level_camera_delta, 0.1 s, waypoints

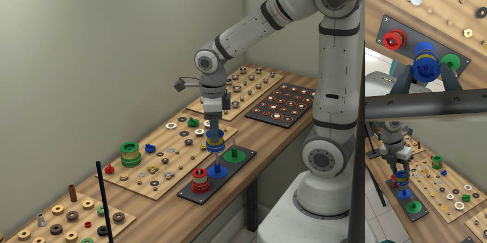R 28 856 1411, -1 100 1, 6 0 100, 49. Camera 994, -3 50 87, 100 7 0

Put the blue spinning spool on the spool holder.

R503501496500494500495
